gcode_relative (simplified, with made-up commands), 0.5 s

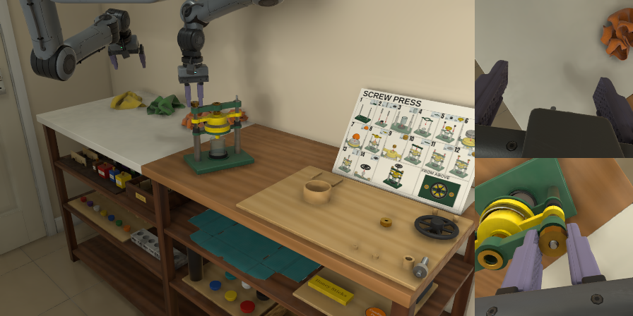R 437 10 236, 1 1 -100, -45 89 0, 29. L 608 324 320, 54 16 -83, 31 -95 2, 94. Base. Camera -896 -480 648, 89 23 -40, 24 -97 -2

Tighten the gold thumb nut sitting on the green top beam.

T1 G91 G1 X0.6 Y0.0 Z-1.0 A0.1 B0.2 C-0.1 S41.5
